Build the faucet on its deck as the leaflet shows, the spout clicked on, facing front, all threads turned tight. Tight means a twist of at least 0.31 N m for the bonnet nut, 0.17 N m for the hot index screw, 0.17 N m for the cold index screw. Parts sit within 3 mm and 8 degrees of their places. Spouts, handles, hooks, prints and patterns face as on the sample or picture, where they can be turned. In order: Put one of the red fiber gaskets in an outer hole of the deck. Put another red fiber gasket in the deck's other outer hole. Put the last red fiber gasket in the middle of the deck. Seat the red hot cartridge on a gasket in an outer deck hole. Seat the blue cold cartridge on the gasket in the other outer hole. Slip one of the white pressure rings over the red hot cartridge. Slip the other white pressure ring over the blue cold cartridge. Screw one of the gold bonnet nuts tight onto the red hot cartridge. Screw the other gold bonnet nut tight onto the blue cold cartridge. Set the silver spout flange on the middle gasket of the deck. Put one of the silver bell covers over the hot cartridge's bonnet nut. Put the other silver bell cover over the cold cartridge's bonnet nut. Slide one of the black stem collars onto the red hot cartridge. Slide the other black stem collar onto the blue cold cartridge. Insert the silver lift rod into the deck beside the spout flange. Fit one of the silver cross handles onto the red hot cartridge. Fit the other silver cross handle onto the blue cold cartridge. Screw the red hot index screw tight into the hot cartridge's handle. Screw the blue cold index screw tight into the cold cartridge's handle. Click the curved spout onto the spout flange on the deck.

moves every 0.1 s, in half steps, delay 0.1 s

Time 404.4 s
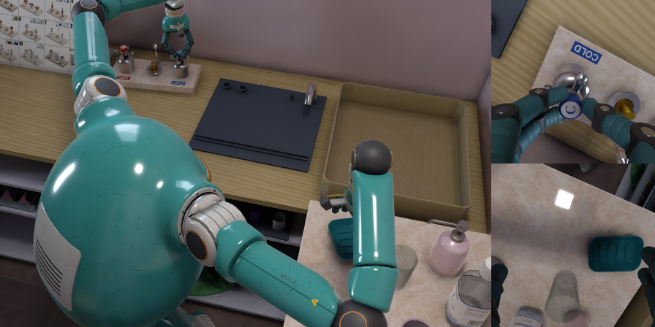C546 R559730418499600500482500598127t500425646i512574647m488574647e549701350 L446761629500600500404500473013t500515645i512488646m488483647e395696576

L499498502500568500500i500512495
L499500502500594500500
L499498502501610498500
L501498503501618498500e502496501
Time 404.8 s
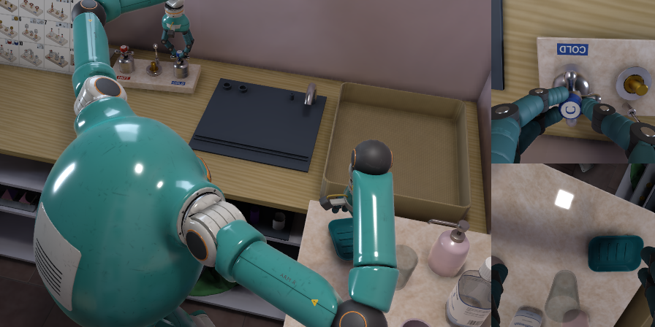C546 R559730418499600500482500598127t500425646i512574647m488574647e549701350 L446761630500600500407500537013t500515645i512488646m488483647e395696576

L501500503500618500500t500479490i500513494m500519492
L501498503500618500500t500476488i500515493m500521491
L502498501501618498500t500474487i500517492m500523490
L502498501501618498500t500473486i500518492m500524490
